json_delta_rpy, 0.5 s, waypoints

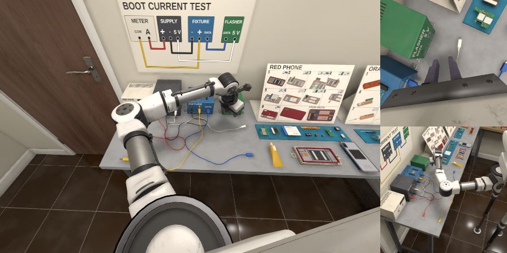R 706 -352 95, 17 -40 -90, -93 -37 -1, 24. Camera 246 -18 595, 64 -15 -76, -24 -97 0

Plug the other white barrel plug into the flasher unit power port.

{"arm": {"position": {"x": -33.9, "y": -64.8, "z": -30.4}, "rotation": {"roll": 0.2, "pitch": 0.1, "yaw": -19.6}}}
